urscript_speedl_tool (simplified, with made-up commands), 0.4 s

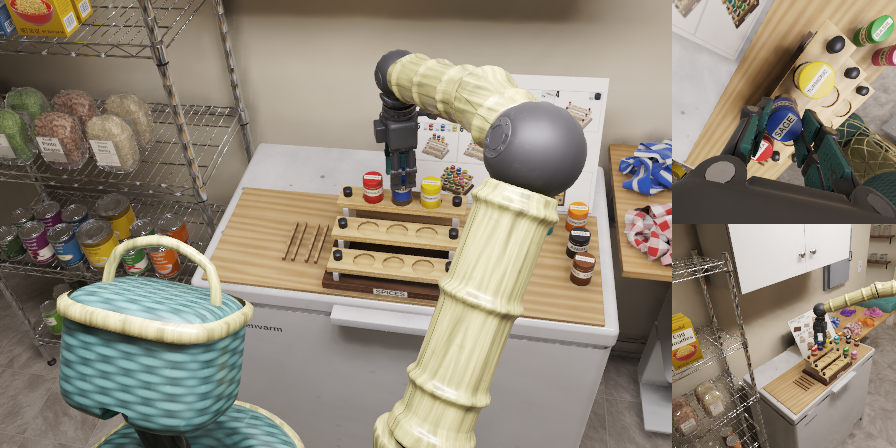R 60 871 1068, 0 100 0, 13 0 -99, 40. Camera 1077, -6 68 73, 100 8 0

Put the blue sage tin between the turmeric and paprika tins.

speedl(in_tool([0.000, -0.002, 0.008, -0.01, 0.00, 0.00]), a=5)
rq_move(175)
